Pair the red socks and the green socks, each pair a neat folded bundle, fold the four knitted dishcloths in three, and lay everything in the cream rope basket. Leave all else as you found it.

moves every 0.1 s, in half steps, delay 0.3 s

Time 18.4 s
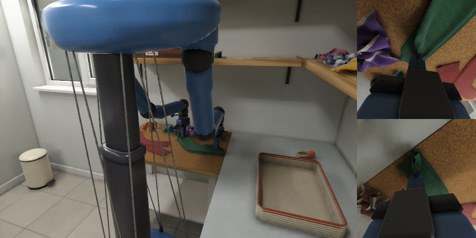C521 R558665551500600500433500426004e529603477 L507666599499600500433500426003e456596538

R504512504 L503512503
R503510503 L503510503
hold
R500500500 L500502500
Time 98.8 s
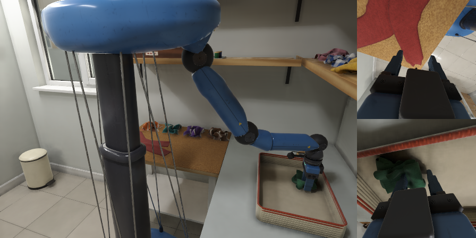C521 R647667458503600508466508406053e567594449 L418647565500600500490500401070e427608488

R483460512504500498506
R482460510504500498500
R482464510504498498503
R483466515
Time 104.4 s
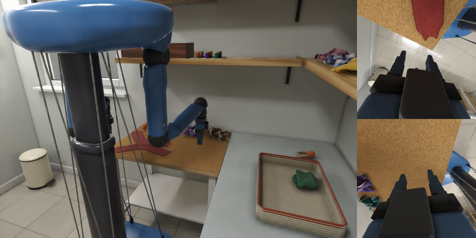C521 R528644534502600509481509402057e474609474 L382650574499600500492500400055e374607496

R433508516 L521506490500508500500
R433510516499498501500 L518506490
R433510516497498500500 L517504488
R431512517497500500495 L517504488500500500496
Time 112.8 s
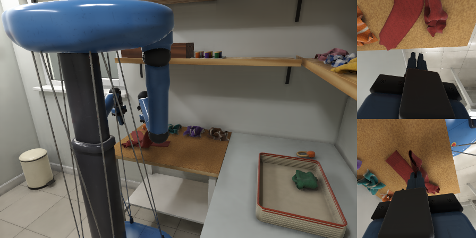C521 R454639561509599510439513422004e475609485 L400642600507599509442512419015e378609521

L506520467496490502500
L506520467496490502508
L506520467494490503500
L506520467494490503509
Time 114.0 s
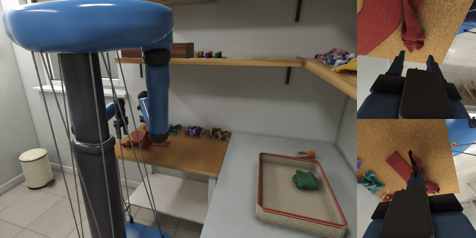C521 R454639561509599510439513422004e475608485 L404655579500600501462500407060e373608506

R500500500
L500502500500500500497
L506522497
L511544491501496499500
L511548491504496498500
L508544491504496498493
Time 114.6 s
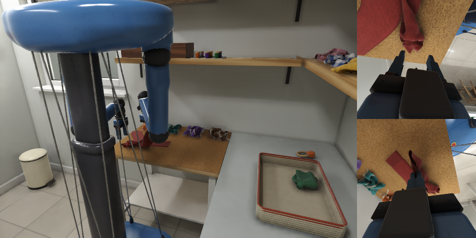C521 R454639561509599510439513422004e475608485 L404656578500600500463500407060e373608506

L507536493504496498500
L504530496503496500500
L503524500501496499500
L501520501
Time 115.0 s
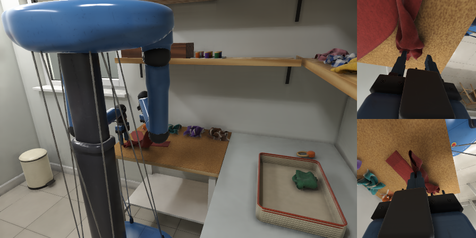C521 R454639561509599510439513422004e475608485 L406666577501600502466502406050e371608503

L500516500500500500500
L500512500500502500495
hold
L499508499500500500490
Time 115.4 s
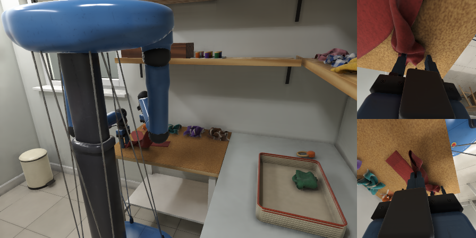C521 R454639561509599510439513422004e475608485 L407671576501600503468503405050e371608503

L500508500
L499508499499500501494
hold
L498506496499500501494
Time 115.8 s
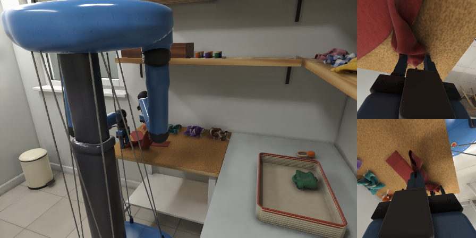C521 R454639561509599511439514422004e475608485 L407672577502600505468505406040e371608503

hold
L497508497499500501495
hold
L497508497499500501494
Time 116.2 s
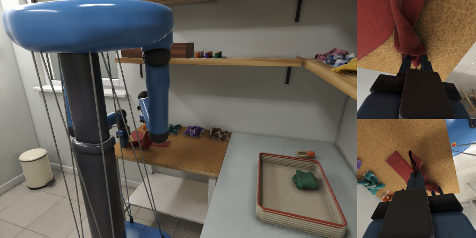C521 R454639561509599510439513422004e475608485 L407672577502600506468506406028e370608502

hold
L497508497500500500494
L497508497501500501500
L497508494501500501494
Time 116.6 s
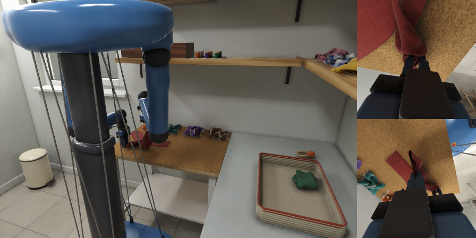C521 R454639561509599510439513422004e475608485 L408672577503600507468507406018e370608502

L498508496503502500494
L497508497503502500500
L497508497501500501500
hold
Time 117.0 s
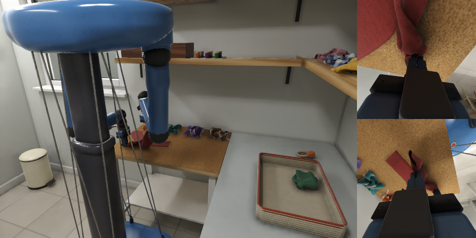C521 R454639561509599510439513422004e475608485 L408672578503600509468510406005e370608501

hold
L496490502499504501500
R499500501 L494474506499508501500
R497498500 L496464510500510500500
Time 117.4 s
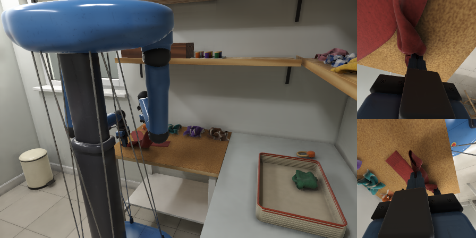C521 R454639561509599510439514422004e475608485 L408672578504599512468512406005e369607500

R497498500500502500500 L496460513501510499500
L495460514503508500500
L496462516503508500495
R499498499 L496464518500510500500
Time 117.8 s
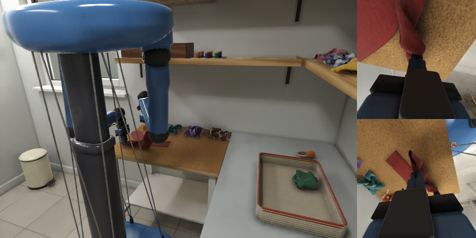C521 R454639562509599510439513422004e475609485 L407667579505599511463512408005e369608500

L495466520500510500500
R499500501 L495466520501508499500
R499500501 L495466520500508500500
L495468523500510500500
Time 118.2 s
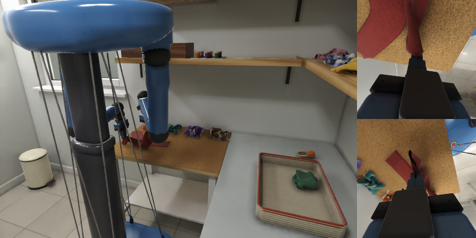C521 R454639561509599510438513423004e475608485 L406660582506599512458514410004e371608502

R499498499500502500500 L494470527500510500500
L494468530500508500500
R497498500 L494466533501510499500
L495460537503510500500
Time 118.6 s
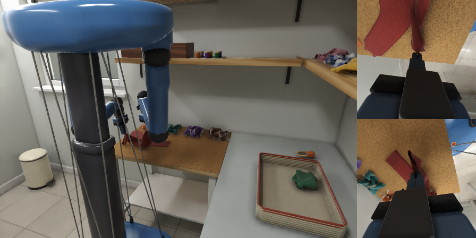C521 R453639562509599510438513423004e475608485 L404652587507599512451514414001e373608506

L497454541504508498500
L498450545506508497500
R500498497503502500500 L497444550507508496500
R499500499 L493462540501510499500
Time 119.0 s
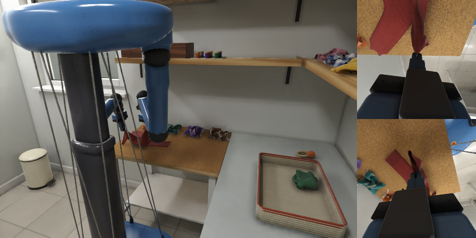C521 R453639562509599510437513423004e474609486 L402649593506599509444511418002e376609512

R497502500500500500500 L492484531
R499500501 L495496514499502499500
hold
hold
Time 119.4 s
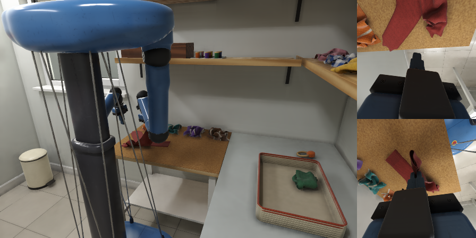C521 R453638562509599511437514424004e475608485 L401640602508599511438514422000e378608522

hold
hold
hold
hold
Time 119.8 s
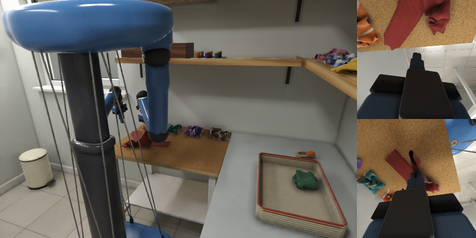C521 R452639562509599511437514424004e474608486 L400639604509599510438514423000e379608524

L505516477499496501510
L510534454496490502516
L511538447494488503500
L513536452496490504524
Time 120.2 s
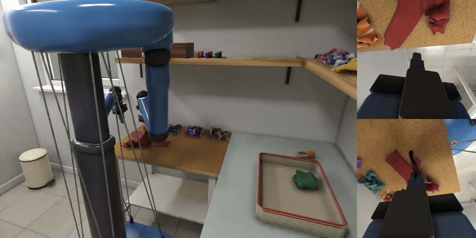C521 R453638562509599511437514424004e474608486 L400639604509599511438514423000e379608524

L513536454497490503500
L512536459496488502508
L509536462496488502500
L509534464496490502508
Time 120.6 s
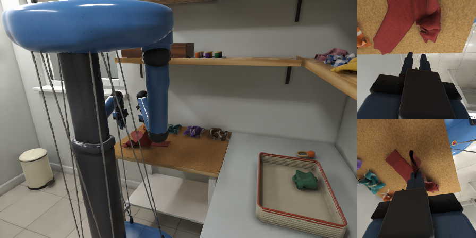C521 R453638562509599511437514424004e474608486 L403647594506600508444510418024e377609515

L508532469496490502500
L506530473494490503508
L505530477494488503500
L505528483496488502508
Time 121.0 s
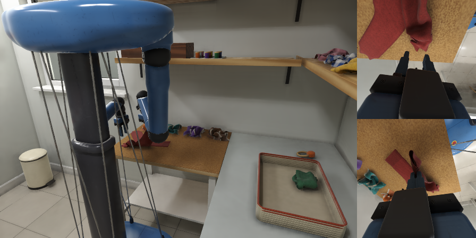C521 R453639562509599511437514424004e474608486 L405655585504600505451507413040e374609508

L503528489496490502500
L501528493496490502500
L501528496
L501528499
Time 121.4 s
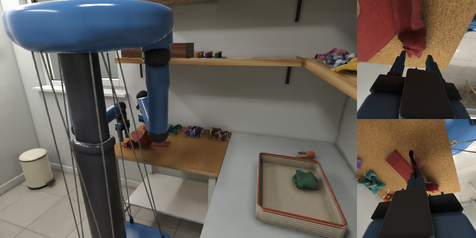C521 R453638562509599511437514424004e474608486 L406662580501600502459502409056e373608506

L500528500
L500526500
L500518500
L500512500
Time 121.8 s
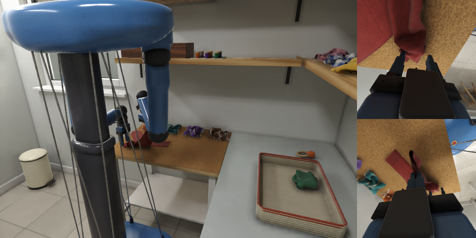C521 R453638562509599511437514424004e474608486 L407668579500600500463500407056e373608506

hold
L499508499499500501493
hold
hold
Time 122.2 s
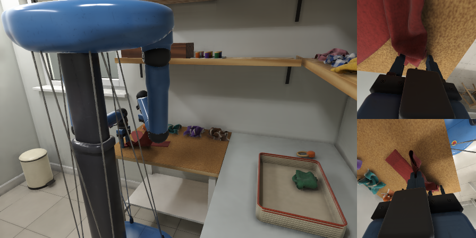C521 R453638562509599511437514424004e474608486 L407672579501600501463501407056e373608506

hold
L498506496499500501492
hold
hold
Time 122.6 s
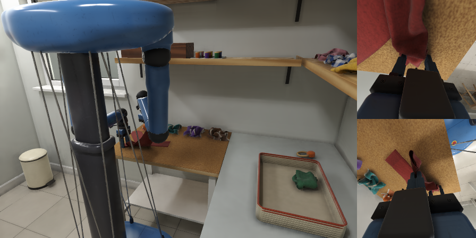C521 R453638562509599511437514424004e474608486 L407672579501600501463501407049e373608506

hold
L498508496497500503493
hold
L497508497496500502492
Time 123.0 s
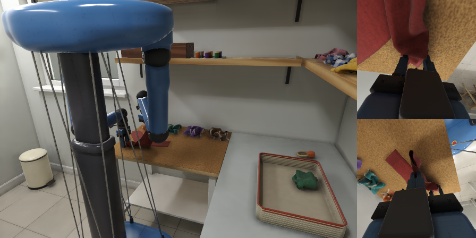C521 R453638562509599511437514424004e474608486 L407672579501600502463502407041e373608506

hold
L497508494
hold
L497508494499500501493
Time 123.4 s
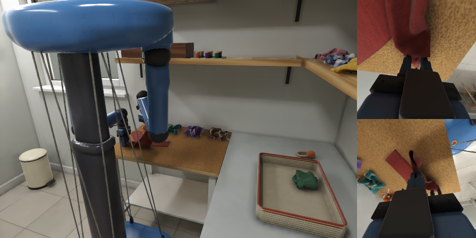C521 R453638562509599511437514424004e474608486 L407672580501600501463501407027e373608507

hold
L497508494497500503492
hold
L496508496499500501495
hold
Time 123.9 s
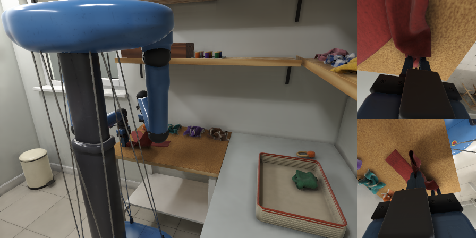C521 R453638562509599511437514424004e474608486 L407672579501600501463502407020e373608506

hold
hold
hold
hold
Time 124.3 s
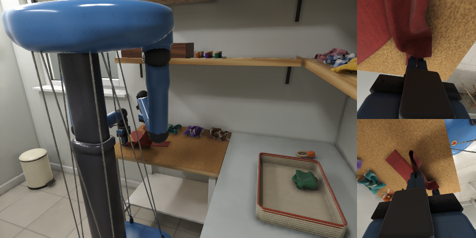C521 R453638562509599511437514424004e474608486 L407672579501600501463502407008e373608506

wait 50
L497502497
L499496499
L500492500
L499488501499500501495
L500486503
L501484501
L501486501
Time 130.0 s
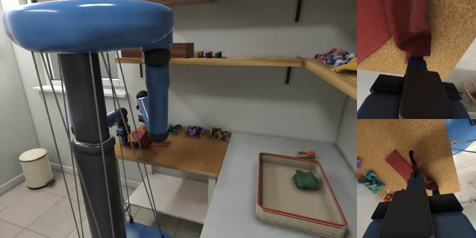C521 R452638562509599511437514424004e474608486 L407671579501600500463501407007e373609506

L500488503
L499492501
hold
hold
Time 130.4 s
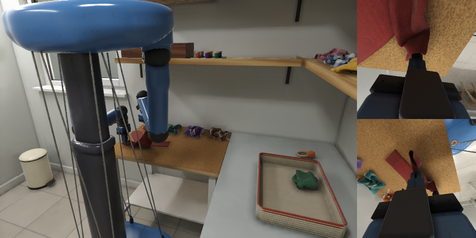C521 R453638562509599511437514424004e474608486 L407668580500600500463500407004e373609507

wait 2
L500488500503504500500
L499478504504506498500
L499474507504506498500
L499472507506506497500
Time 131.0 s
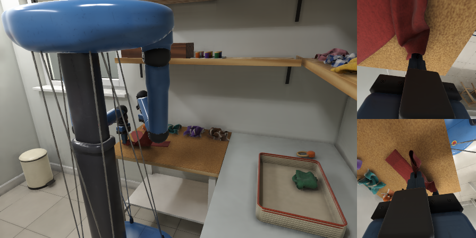C521 R453638562509599511437514424004e474608486 L407667580500600500463500407004e373609507

L499472507506506497500
L499472510506506497500
L500470511506508497500
L500470511506508497500
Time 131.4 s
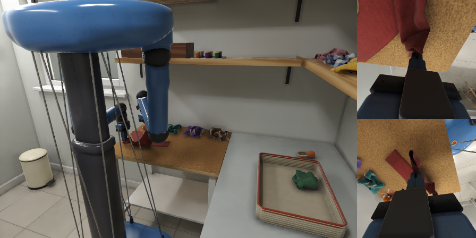C521 R452639562509599511437514424004e474608486 L406663582502600504459504409004e373608506

L502468513504506496500
L503464514504506496500
L503462517504506496500
L503458517504508496500
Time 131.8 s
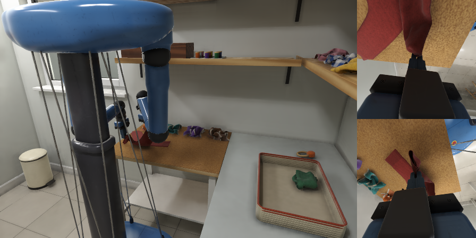C521 R452639562509599511437514424004e474608486 L405659583503600507455507411004e373608506

L505454518503508494500
L502458521503506494500
L502456527506506494500
L501434528506506494500
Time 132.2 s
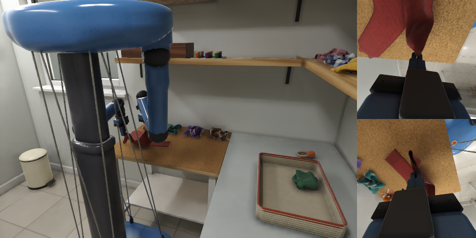C521 R452638562509599511437514424004e474608486 L404655587503600509450509414002e374609508

L501434528504506496500
L496476527503508497500
L495502523
R499500501 L497500511499502499500
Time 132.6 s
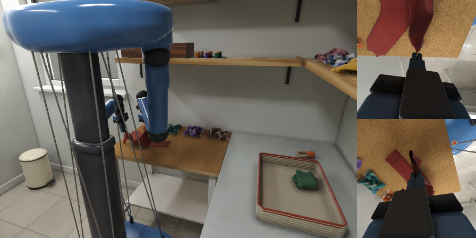C521 R452638562509599511437514424004e474608486 L403648591506599510446511417000e375609512

hold
hold
hold
hold
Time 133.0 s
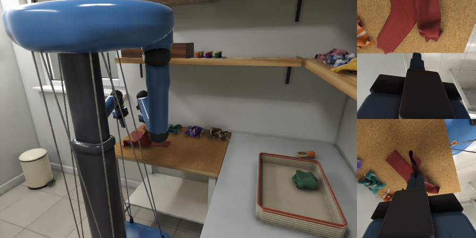C521 R453639562509599511437514424004e475608485 L403644596507599510443513419000e377609516

hold
hold
R506502497 L501504496499486499507
R511504494500498500500 L505506491497470500509
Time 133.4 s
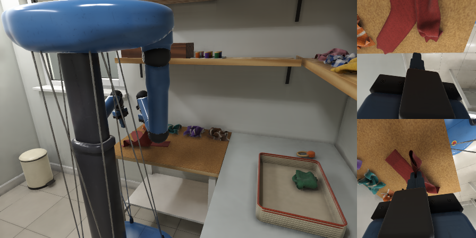C521 R452639562509599511437514424004e474608486 L403644596508599510443513419000e377609516

R514506491 L507506490497464500500
R514506491500498500500 L505506489499466499506
R515506493 L505506489499466499500
R515506493500498500500 L507506490497464500504
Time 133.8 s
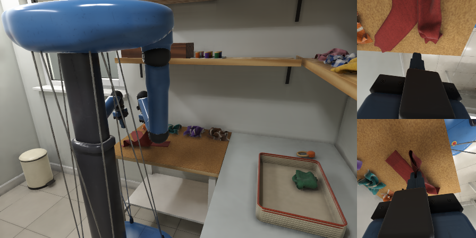C521 R454639561509599511438514423004e475609484 L403645595507599510452512413005e377609516

R513506493500496500500 L507506490497464500500
R513504493 L507506490497466497503
R515504493 L505506489497466497500
R515506493500498500500 L505506489497466500504
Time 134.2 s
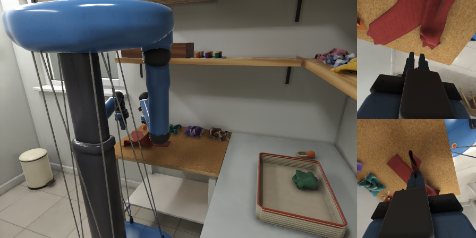C521 R457641559509599511439514422004e476609481 L405647593504599510478511403015e376609514

R514506491 L507506490497466500500
R514506491500498500500 L507506490497466500503
R515506493 L504508490497466500500
R514506494500498500500 L505508489499466499504
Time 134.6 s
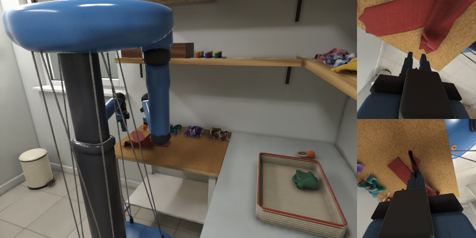C521 R460642558508599511440514421004e477609479 L406648590503600509501509400022e376609513

R513506493 L507506490497466497500
R514504491501498499500 L507506490496464499503
R515504493501496499500 L507506490497464500500
R515506493 L507506490499466499504
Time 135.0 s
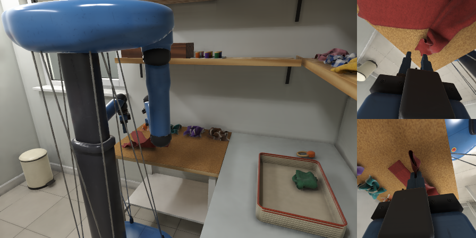C521 R463643556508599511441514420004e478609476 L407650588501600508530507405029e375609512

R514506491500498500500 L507506490499466499500
R513506493 L504506490497466500504
R507504496 L504506490496466499500
L507506490497466497503
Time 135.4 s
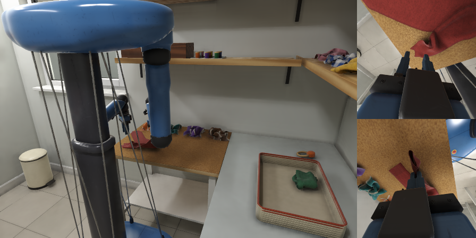C521 R466645554508599512443514419004e479609473 L409651586500600506555505417036e375609512

L507508490499466499500
L507508490497466500504
L507506490497466500500
L505506491499466499503
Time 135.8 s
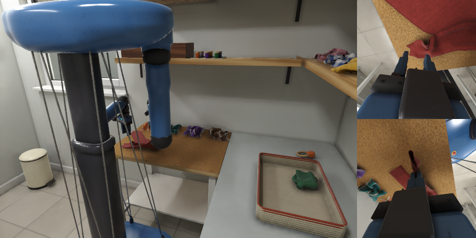C521 R468646553508599512443514419004e479609471 L410653584500600503575502434043e375609511

L504506490499464499500
L507506490497468500500
L504504493499480499500
L501500499
